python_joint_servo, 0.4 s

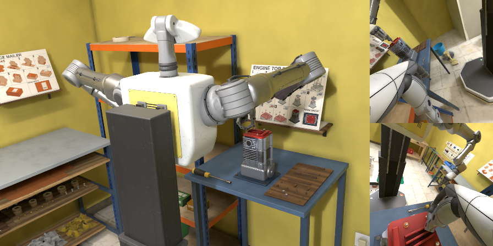R joints 92 36 -108 75 -28 66 79, 555 -6 252, -9 -3 -100, -67 74 4, 0, tips 18 40 123, 20 59 125, 7 48 68, -11 47 61. L joints 17 102 -67 141 80 -16 -36, 311 360 116, 0 0 -100, -30 95 0, 74, tips 9 10 133, 16 -112 134, 6 -47 81, -11 -43 72. Torso joints 875. Base. Camera -827 -788 817, 73 61 -31, 62 -78 -8
right.servo_j([1.608, 0.630, -1.880, 1.302, -0.496, 1.160, 1.380])
right.gripper.move(0.000)
right.move_thumb(0.018, 0.040, 0.123)
right.move_index(0.020, 0.059, 0.125)
right.move_middle(0.007, 0.048, 0.068)
right.move_ring(-0.011, 0.047, 0.061)
left.servo_j([0.293, 1.778, -1.171, 2.460, 1.403, -0.274, -0.625])
left.gripper.move(0.074)
left.move_thumb(0.009, 0.010, 0.133)
left.move_index(0.016, -0.112, 0.134)
left.move_middle(0.006, -0.047, 0.081)
left.move_ring(-0.011, -0.043, 0.072)
torso.move(0.875)
base.move(0.000, 0.000, 0.000)

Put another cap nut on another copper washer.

right.servo_j([1.607, 0.612, -1.889, 1.274, -0.486, 1.191, 1.388])
right.move_thumb(0.019, 0.051, 0.119)
right.move_index(0.021, 0.049, 0.119)
left.move_index(0.017, -0.113, 0.134)
